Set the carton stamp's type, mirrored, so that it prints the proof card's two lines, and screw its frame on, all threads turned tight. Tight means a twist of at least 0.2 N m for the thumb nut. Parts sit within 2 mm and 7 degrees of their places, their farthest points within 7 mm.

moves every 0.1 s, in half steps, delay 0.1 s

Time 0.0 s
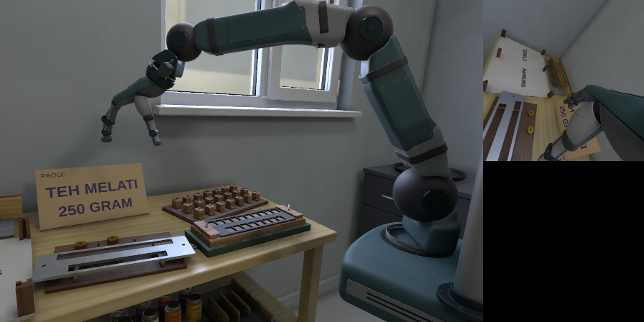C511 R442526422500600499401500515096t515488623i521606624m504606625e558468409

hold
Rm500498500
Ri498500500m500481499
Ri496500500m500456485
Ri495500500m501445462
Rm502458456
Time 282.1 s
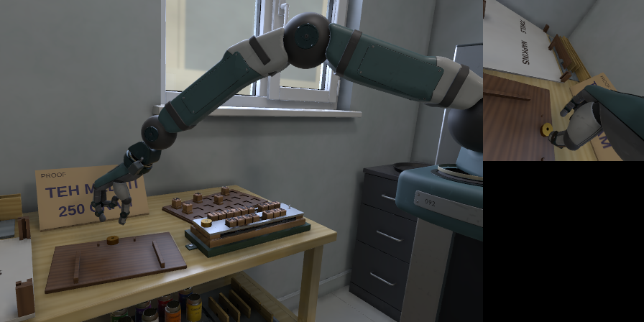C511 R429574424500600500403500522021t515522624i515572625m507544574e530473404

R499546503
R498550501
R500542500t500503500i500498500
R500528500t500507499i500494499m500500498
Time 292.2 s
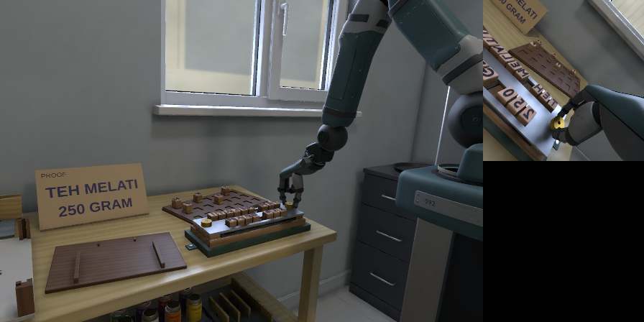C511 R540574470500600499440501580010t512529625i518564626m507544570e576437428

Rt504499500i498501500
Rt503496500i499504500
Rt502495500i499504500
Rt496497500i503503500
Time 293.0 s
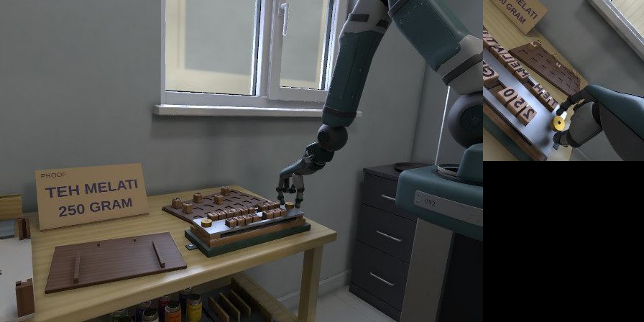C511 R540574470500600499440501580014t503526625i527566626m507544570e576437428

Rt503511499i498490498
Rt509512499i494488497
Rt511507500
Ri495491498
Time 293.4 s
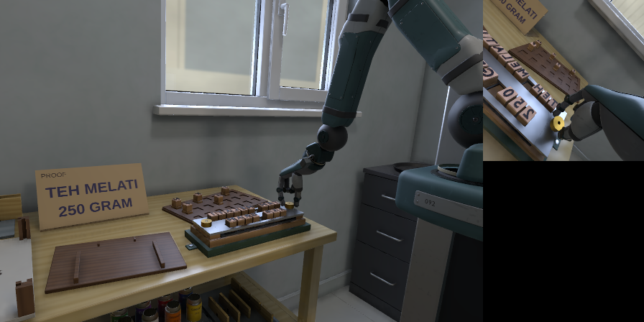C511 R540574470500600499440501580002t502535624i529559625m507544570e576437428

Rt510506499i494492497
Rt511506498i493492496
Rt512507498i493492496
Rt512508497i493491496
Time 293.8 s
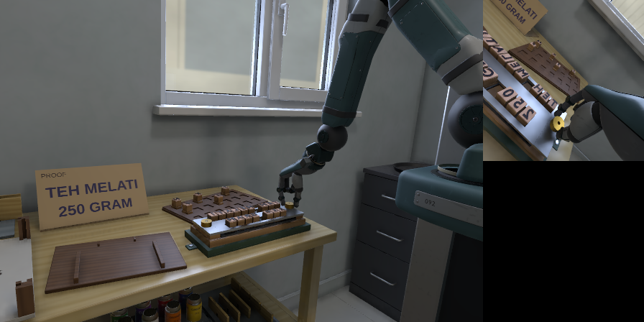C511 R540574470500600499440501580007t506531625i525562626m507544570e576437428

Rt512510497i493490497
Rt511511497i494489497
Rt510512497
Rt505500500i498500500
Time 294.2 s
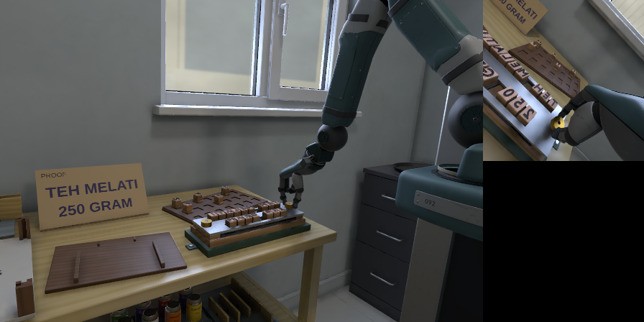C511 R540574470500600499440501580011t514529625i516565626m507544570e576437428

Rt503497500i499503500
Rt502495499i499505499
Rt499496499i502503499
Rt492499500i508501500
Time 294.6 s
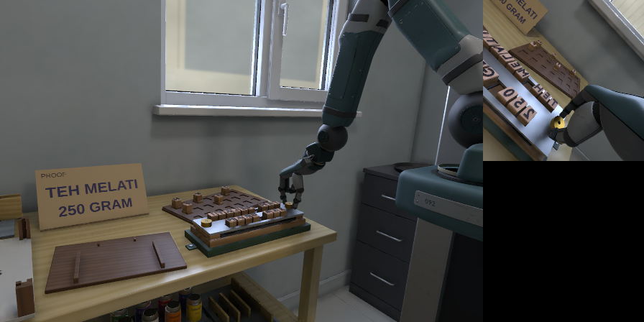C511 R540574470500600499440501580016t517525625i515568625m507544570e576437428

Rt485503500i514497500
Rt484507500i515493500
Rt489508500i509492500
Rt499510500i501491499
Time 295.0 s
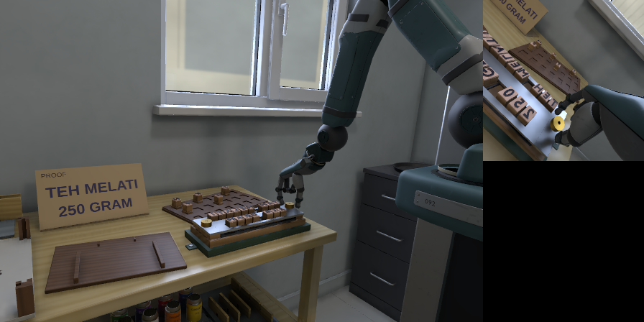C511 R540574470500600499440501580011t502528625i530564626m507544570e576437428

Rt507512499i495489498
Rt509512499i493488497
Rt510507499i495491497
Rt510506499i494492497
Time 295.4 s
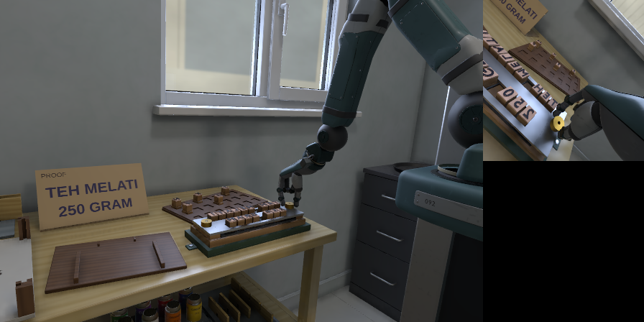C511 R540574470500600499440501580002t502535625i529559626m507544570e576437428

Rt511506499
Rt512507498i493492496
Rt512508497i493491496
Rt512509497i493491496
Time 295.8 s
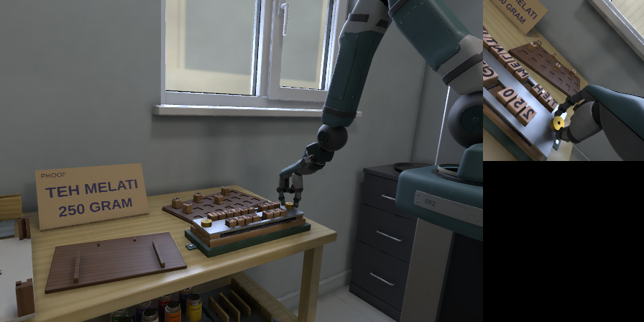C511 R540574470500600499440501580008t507531625i524563626m507544570e576437428

Rt512510497i494490497
Ri496489497
Rt508512497
Rt504498500i498502500
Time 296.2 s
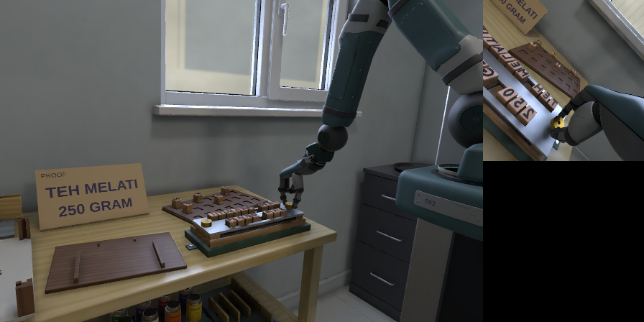C511 R541574470500600499440501580011t515529625i516565626m507544570e576437428

R500500500t503495500i499504500
Rt501495500i499504500
Rt495497499i505503499
Rt487501500i511499500
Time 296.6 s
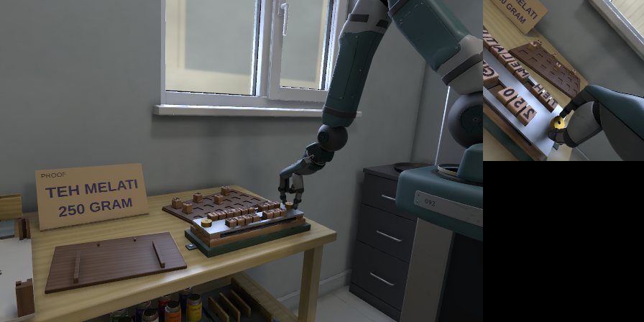C511 R540574470500600499440501580017t517524625i515568626m507544570e576437428

Rt483506500i515495500
Rt487508500i512492500
Rt496510499i505491499
Rt504511499i497489498
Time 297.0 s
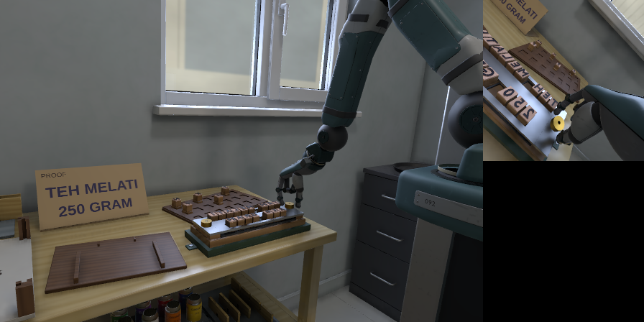C511 R541574470500600499440501580009t500529625i531563626m507544570e576437428

Rt509512499i494488497
Rt510507500i494491498
Ri494492497
Rt510506499i494492497
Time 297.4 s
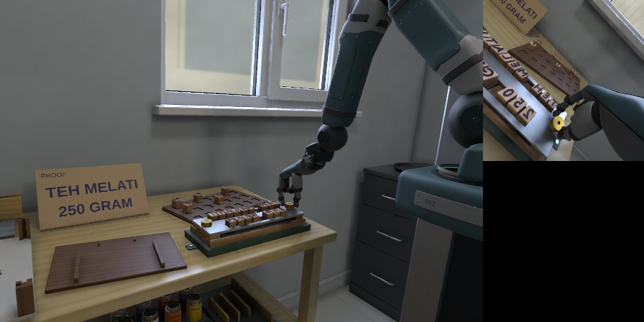C511 R540574470500600499440501580003t503534625i529559626m507544570e576437428

Rt511507498i494492496
Rt511508497i493491496
Rt512509497i493491496
Rt512510497i493490497
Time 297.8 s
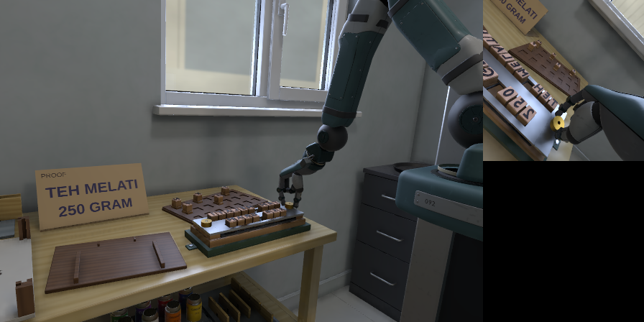C511 R540574470500600499440501580008t507531625i523563626m507544570e576437428

Rt511511497i495489497
hold
Rt504499500i498500500
Rt503496499i499503499
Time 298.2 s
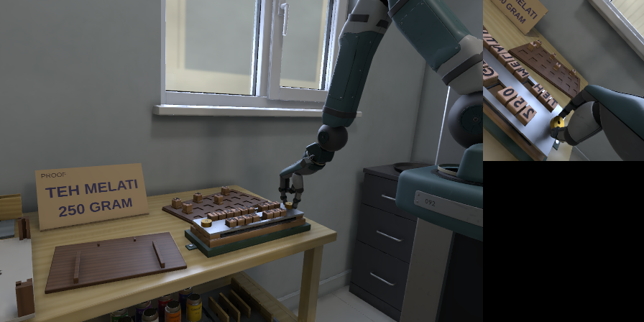C511 R541574470500600499440501580011t516529625i516565626m507544570e576437428

Rt502495499i499505499
Rt498497499i502503499
Rt490499500i509501500
Rt484504500i514496500
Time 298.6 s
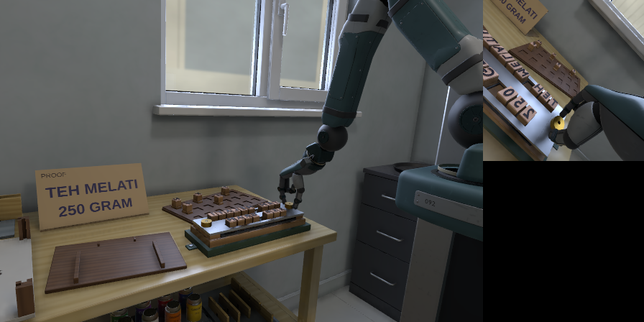C511 R541574470500600499440501580017t516524624i516569625m507544570e576437428

Rt484507500i514493500
Rt491509500i507492500
Rt501511500i500490499
Rt508512499i495488497
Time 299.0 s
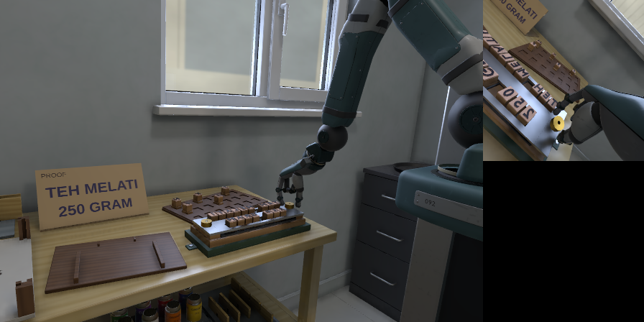C511 R541574470500600499440501580007t499531624i531562625m507544570e576437428

Rt509511499i493488497
Rt510506500i494491498
Rt510506499i494492497
Rt511506498i494492496
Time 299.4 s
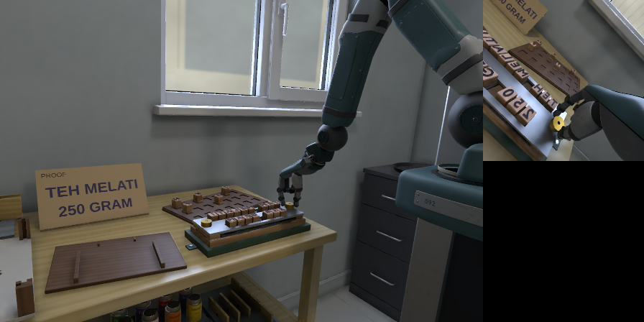C511 R540574470500600500440501580003t502534625i528560626m507544570e576437428

Rt512507498i493492496
Rt513508497i493491496
Rt512509497i493490496
Rt511511497i494489497
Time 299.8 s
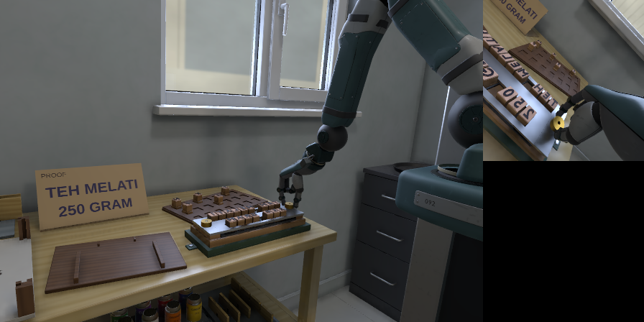C511 R540574470500600499440501580009t509530625i522564626m507544570e576437428

Rt510512497
hold
Rt503498500i499502500
Rt502495500i499505500
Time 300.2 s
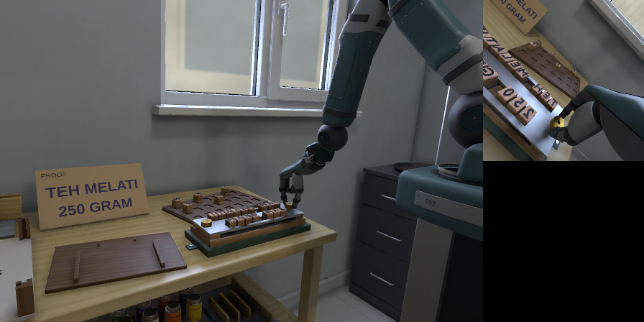C511 R541574470500600499440501580011t516529625i515565626m507544570e576437428

Rt500495499i500505499
Rt493498499i506502499
Rt486502500i513498500
Rt483506500i515494500
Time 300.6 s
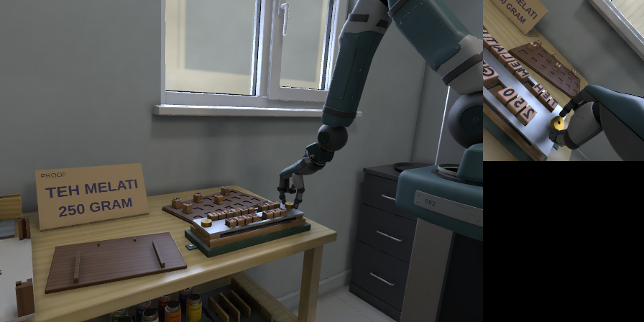C511 R541574470500600499440501580017t513524624i518569625m507544570e576437428

Rt488508500i511492500
Rt497510500i503491499
Rt506512499i496489498
Rt510512499i494488497
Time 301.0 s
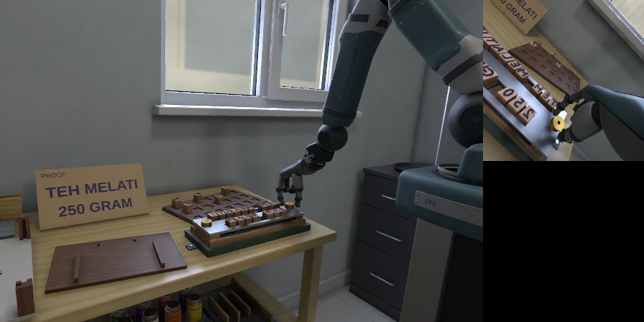C511 R540574470500600499440501580002t501535625i530559625m507544570e576437428

Rt510507500i494491498
Rt510506499
Rt511506499i494492497
Rt511507498i493492496
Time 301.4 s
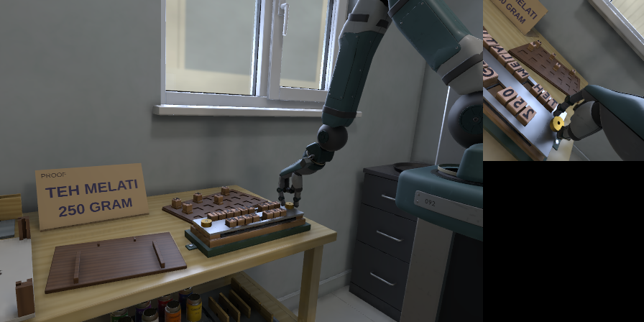C511 R540574470500600499440501580004t503534625i528560626m507544570e576437428

Rt512508497i493492496
Rt512509497i493491496
Rt512510497i494490497
Rt511511497i495489497
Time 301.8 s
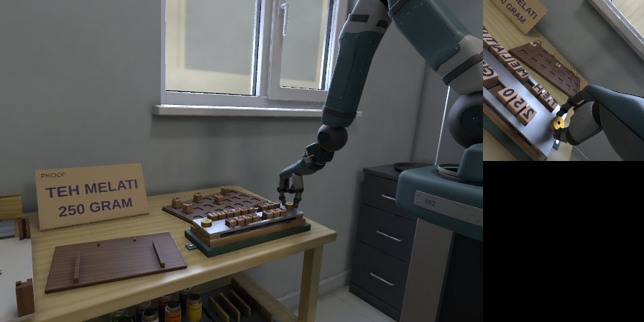C511 R540574470500600499440501580009t510530625i520564626m507544570e576437428

hold
Rt504499500i498501500
Rt503496500i499504500
Rt501495500i499505500
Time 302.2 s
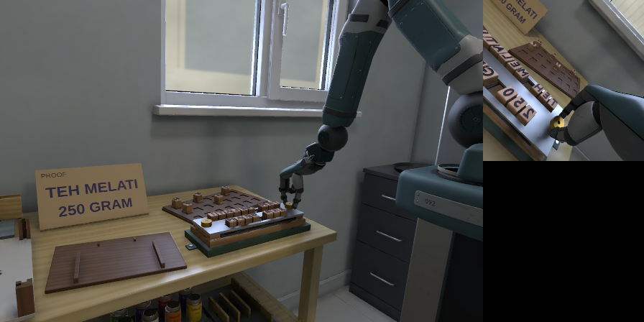C511 R541574470500600499440501580013t517527625i515566626m507544570e576437428

Rt496497499i503503499
Rt488500499i510500499
Rt484505500i515495500
Rt485507500i514493500
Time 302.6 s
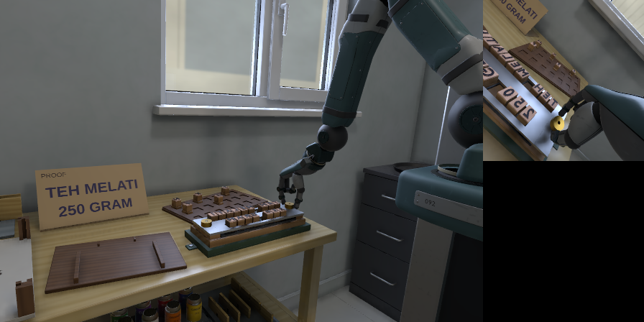C511 R541574470500600499440501580016t507525624i524568625m507544570e576437428

Rt494509500i507492500
Rt503511499i499490498
Rt509513499i494488497
Rt510508500
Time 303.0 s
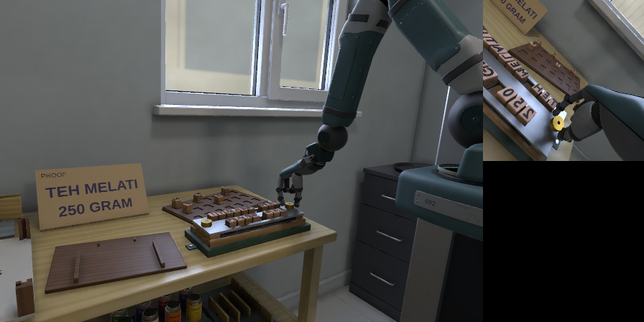C511 R541574470500600499440501580002t502535624i531559625m507544570e576437428

Ri494492498
Rt510506499i494492497
Rt510507498i493492497
R500502500t511507497i493492496
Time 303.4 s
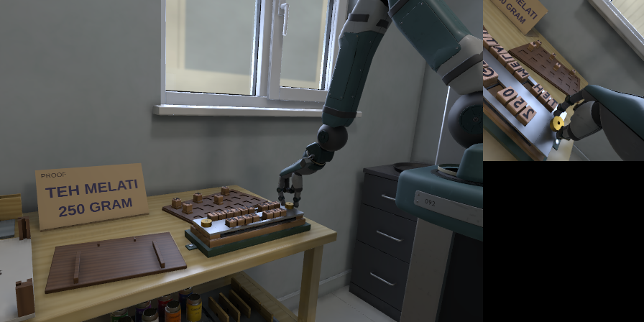C511 R540574470500600499440501580004t504533625i527561626m507544570e576437428

Rt512508497i493491496
Rt512510497i494490497
Rt511511497i494490497
Rt510512497
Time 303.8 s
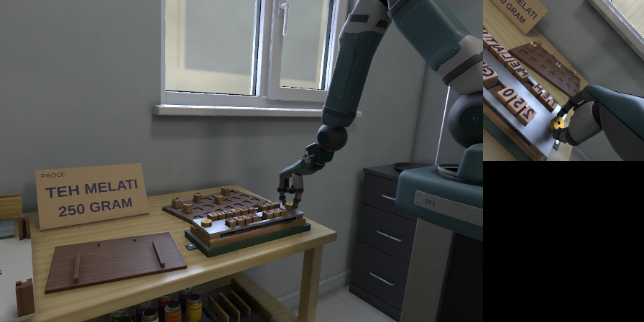C511 R540574470500600499440501580010t511529625i519564626m507544570e576437429

Rt505500500i497500500
Rt503497499i499503500
Rt502496499i499505500
Rt499497499i502504499
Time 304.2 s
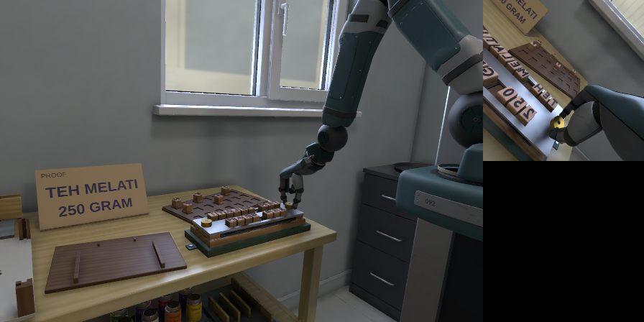C511 R540574470500600499440501580014t517526625i515566626m507544570e576437429

Rt491499500i508501500
Rt485503500i514497500
Rt484507500i515493500
Rt490508500i509492500
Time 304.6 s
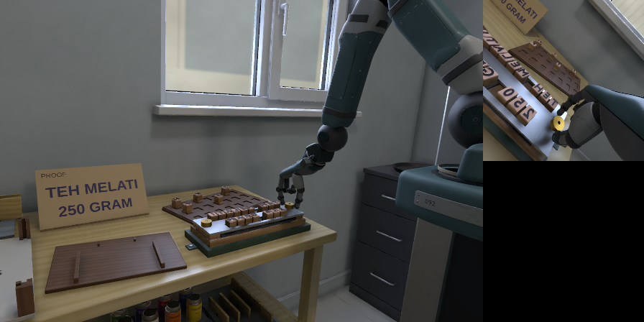C511 R540574470500600499440501580015t506526624i526567626m507544570e576437429

Rt499510500i501491499
Rt507512499i495489497
Rt509512499i493488497
Rt509506500i494491498
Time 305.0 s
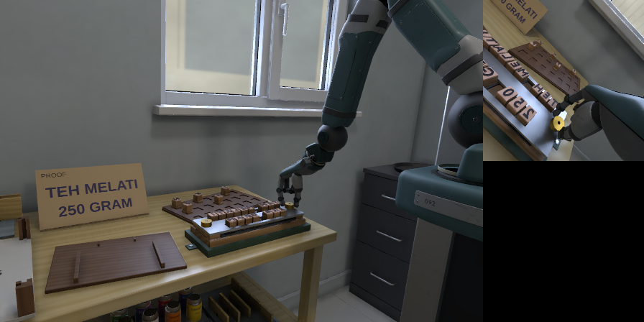C511 R540574470500600499440501580002t502535624i530559625m507544570e576437429

Rt510506499i494492497
Rt511506498i494492496
Rt512507498i494492496
Rt512508497i494491496
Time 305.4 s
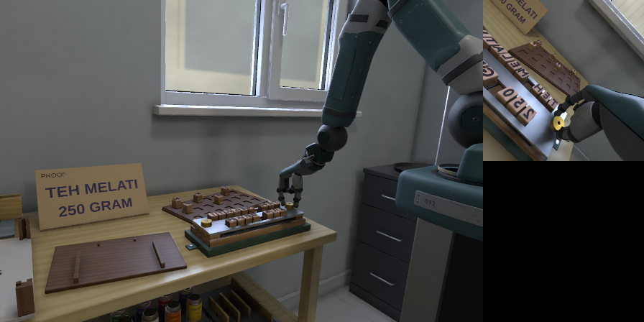C511 R540574470500600499440501580006t505532625i526561626m507544570e576437429

Rt512509497i493491496
Rt512510497i494490497
Ri495489497
Rt508512497
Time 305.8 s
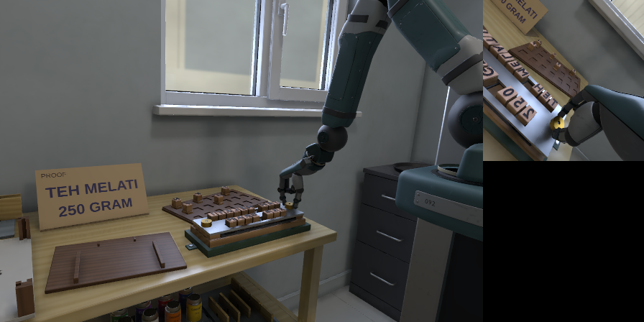C511 R540574470500600499440501580011t513529625i518564626m507544570e576437429

Rt504498500i498502500
Rt502496500i499505500
Rt501496500
Rt495497500i505503500
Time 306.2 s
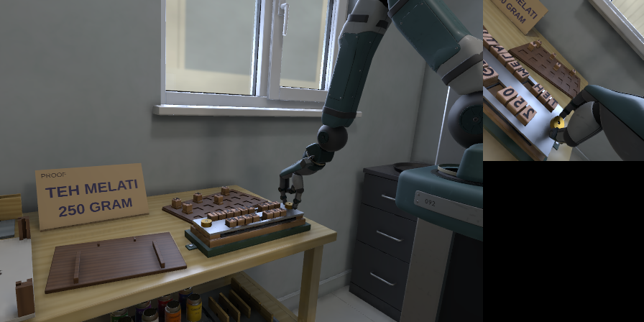C511 R540574470500600499440501580015t517526625i515567626m507544570e576437429

Rt487501500i512499500
Rt483506500i515494500
Rt487508499i512492499
Rt496509499i505491499
